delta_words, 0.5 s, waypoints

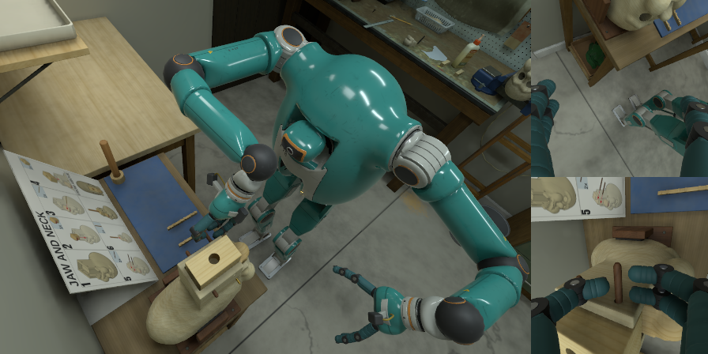R -16 620 257, -36 88 -29, 67 47 58, 18, tips 0 -18 130, 12 16 131, -12 17 131. L 311 654 129, -55 80 24, -8 -33 94, 126, tips 0 75 145, 12 -74 147, -12 -74 147. Base. Camera 1620, 16 80 57, 98 -20 0

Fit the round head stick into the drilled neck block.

R left 34 up 3 away 32 open 1t500500500i500501500m500500500 L right 0 B500500500
